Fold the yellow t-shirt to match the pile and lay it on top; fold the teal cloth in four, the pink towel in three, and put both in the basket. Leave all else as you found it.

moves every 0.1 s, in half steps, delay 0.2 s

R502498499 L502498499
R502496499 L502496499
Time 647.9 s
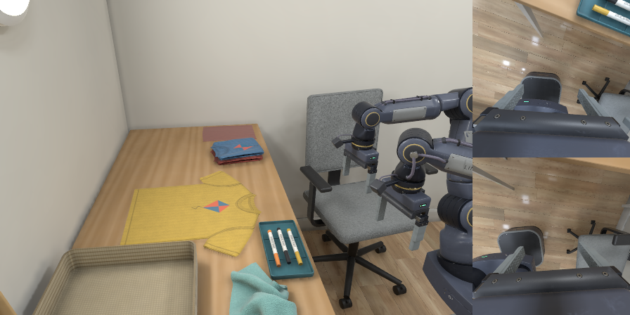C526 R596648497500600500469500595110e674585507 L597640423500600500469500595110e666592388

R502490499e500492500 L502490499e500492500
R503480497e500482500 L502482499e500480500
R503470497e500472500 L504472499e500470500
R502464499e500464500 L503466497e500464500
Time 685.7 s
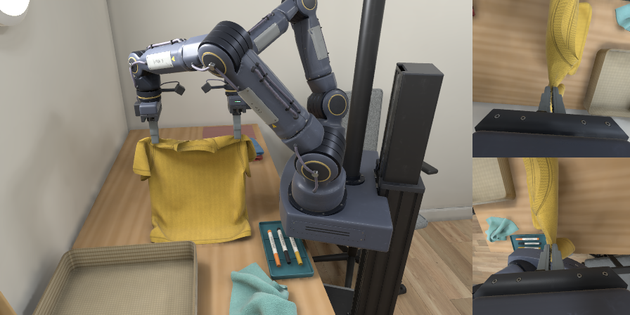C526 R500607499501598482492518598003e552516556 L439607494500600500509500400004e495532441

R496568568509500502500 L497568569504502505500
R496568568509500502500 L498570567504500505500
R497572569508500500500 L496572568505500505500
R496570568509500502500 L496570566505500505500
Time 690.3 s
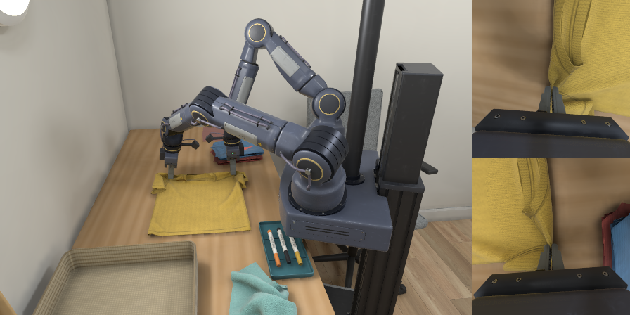C526 R495671559500600500492500600003e522539569 L433671554484598514507515401004e482577487

R501502504500500500516 L501500502503500503522
R501500504 L501500504
R500500506 L502498506502500501500
R499500513 L501500512503500503500
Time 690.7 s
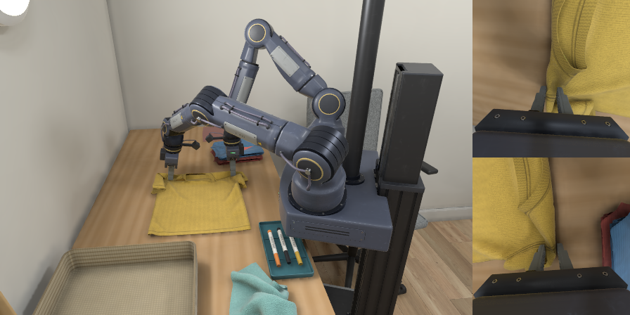C526 R495671560500600500492500600026e522540570 L433671554482597515507516402026e482577488

R499502519 L499500519504500505500
R498502530 L500502531
R498502538 L498500536503500503500
R499500540 L499500540503500503500
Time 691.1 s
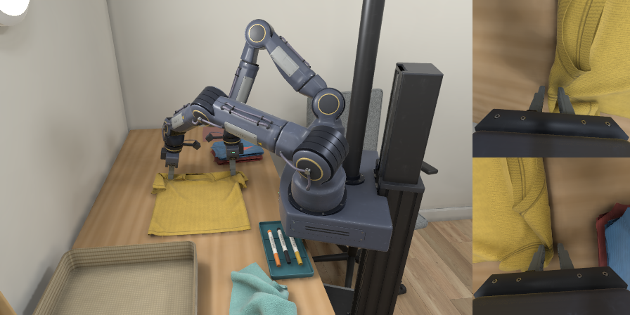C526 R494672563500600500492500600026e523541573 L433671558480597517506518402026e483579490

R498500536 L500500537504500505500
R498500530 L500500529504500505500
R499498519501500502504 L499498519503500503503
R502486508 L505486505502500499500
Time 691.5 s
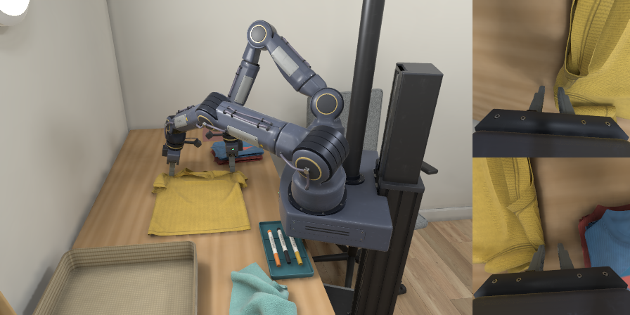C526 R494672571500600500492500600026e525542578 L432671566478596518506520402026e486584495

R508470498502500499506 L512470492499500498506
R512448492 L518446482497500497500
R516428489500500500509e554456501 L523428477496500495503
R520412488e571448501 L527412472496500495500
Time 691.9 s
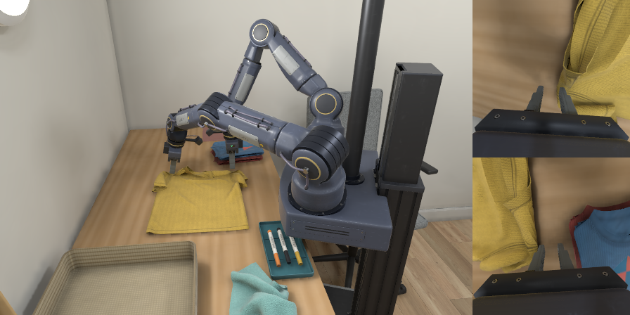C526 R495668574500600500492500600031e530538579 L434668567478596519506520402032e486580495

R524402489500500500503e581446494 L531402469496500495503
R523400487 L531400469495500495500
R523400487499500498504 L531400469495500495503
R521408488 L529408471496500493500
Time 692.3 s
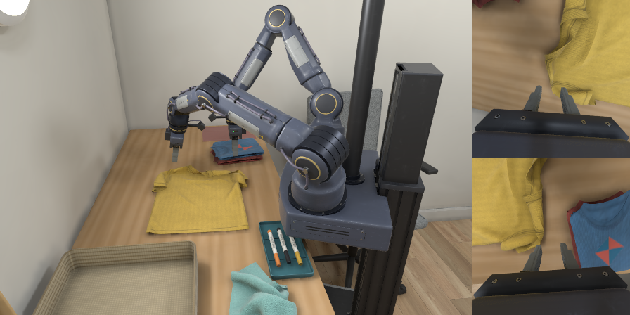C526 R498652572499600500492500600038e543528578 L439651563481597516507518402038e487566489

R518422489 L524422475496500493503
R512442490 L517442481496500495500
R509460493 L513460486496500495500
R505482496 L506480492497500497500
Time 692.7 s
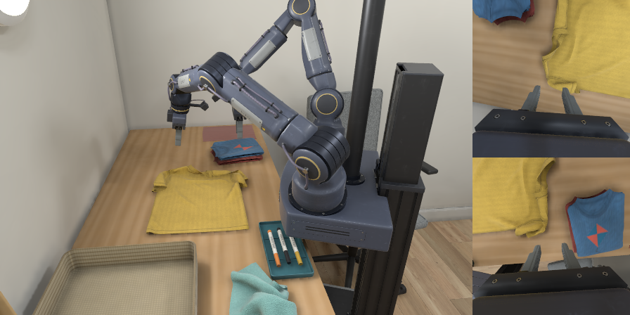C526 R502632570500600500492500600042e560520575 L444632557484598513507515401044e490553483

R501494498500500500503
hold
hold
hold
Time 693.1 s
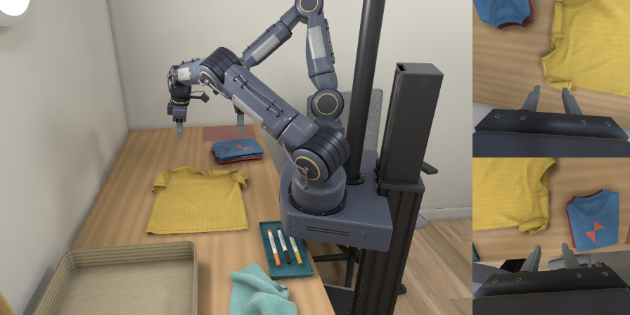C526 R503627569500600500492500600042e564519574 L446627555487598511508512401044e491551482

hold
hold
R499500498500486500500 L502500493499486498505
R499504496500470500500 L506504490501472496510
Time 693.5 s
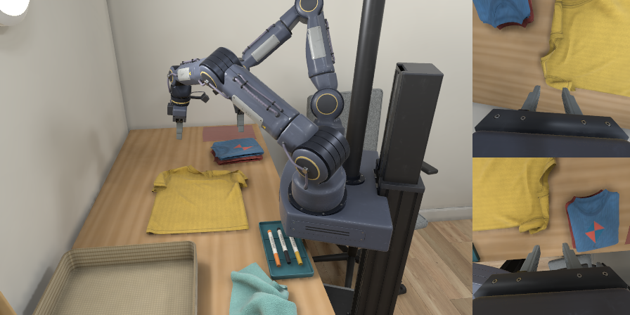C526 R503627569500600500492500600045e564519574 L446627555487598511508512401044e491551482

R495508495500464500500 L507508488501466496500
R492512494502464499500 L510512483501464496510
R490516494502466499500 L512518478501464496500
R488518493501466502500 L514522475501466496505
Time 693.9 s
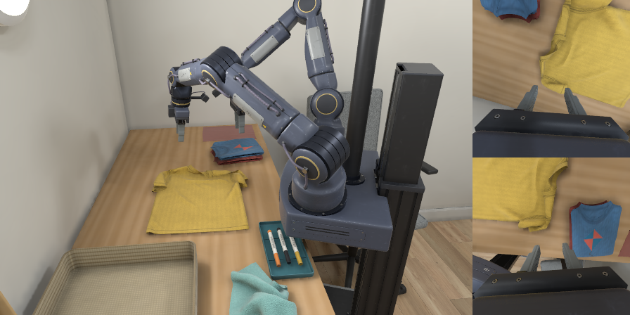C526 R502629569500600500471500596045e563519574 L447628554487599509527512405058e492550482

R485522492501466502500 L515526473499466496500
R483526490500466500500 L516530468499464496505
R480528489500466500500 L519532465501464496500
R478530489500464500500 L521536463501466496504
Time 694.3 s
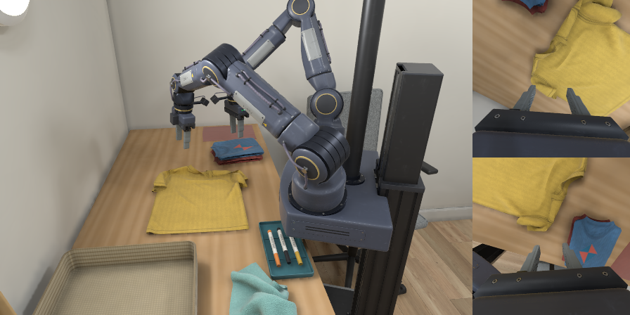C526 R499634567500600500445500584045e556522576 L450635548489599505555511417068e493548481

R478532489500464500500 L521536463501466496500
R479534491500466500500 L519536465501466496505
R478536489501466502500 L521540463501466496500
R480534489501466502500 L521540463501466496505
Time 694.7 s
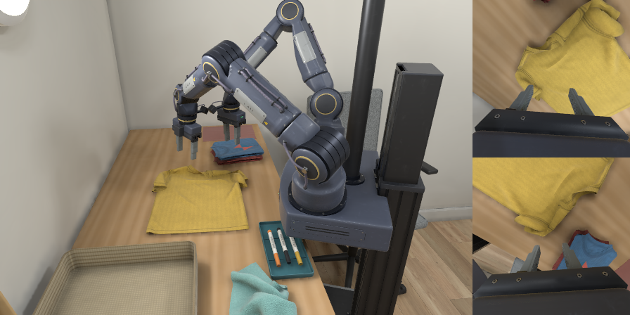C526 R494640566500600500427500569045e549526578 L453642541490599504572509432077e493546479

R478534489500466500500 L521540463499466496500
R479536491500466500500 L519540465499466496504
R481538491500466500500 L520542467501466496500
R483536490501466502500 L519540470501466496505
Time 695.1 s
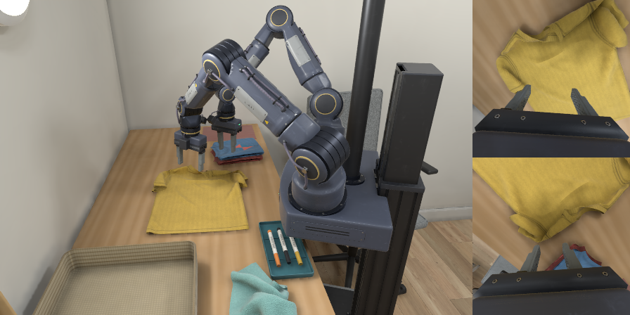C526 R489648564500600500412500548045e541531580 L457651534493600501588507452086e493545479

R483536492501464502500 L517538472501466496500
R486532494500466500497 L516536475501466496505
R490532493500466500500 L514536477501466496500
R490530494500464500500 L511534480499464496504
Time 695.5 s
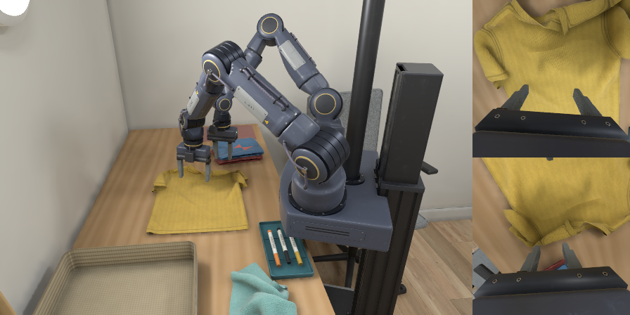C526 R485658562500600500402500521045e532539582 L461661527496600501598504480096e493546480

R493528496500466500500 L509528487501464496500
R497526497501468502500 L506524492501468496500
R499524498501480502500 L503524495499482498500
R501524498 L502522499500494500500
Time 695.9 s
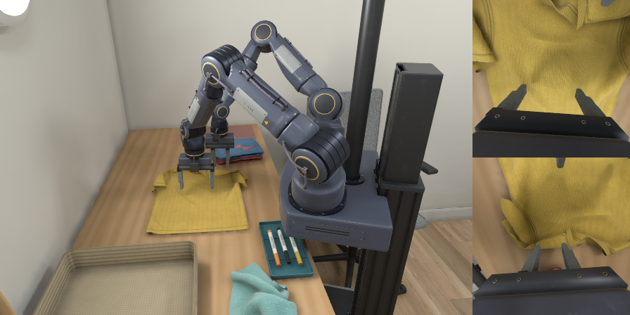C526 R483663562500600500400500498042e528543584 L463667525499600500600501503100e492548482

R501524498 L502522499
R501524498 L501520498
R502522499 L501516498
R502520499 L501510498
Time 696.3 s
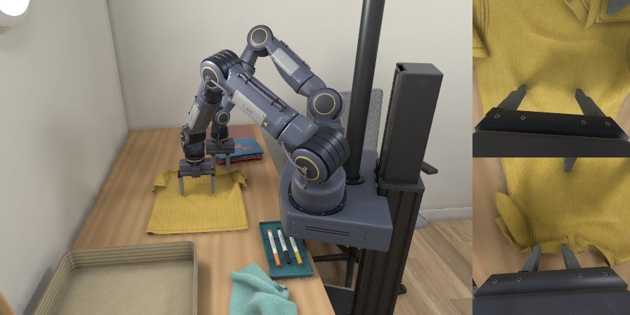C526 R483669562500600500400500492042e525547584 L463672524500600500600500509100e491552484

R502514499 L501504498
R502508499
R501504504
R503504510
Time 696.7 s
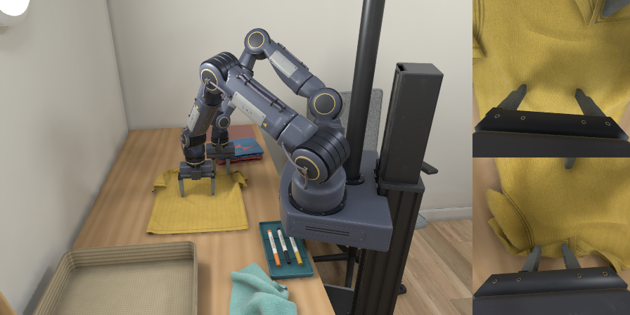C526 R483673562500600500400500492042e522550584 L463674524500600500600500508100e491553485

R505502517
R505502526
R507502533
R509502539
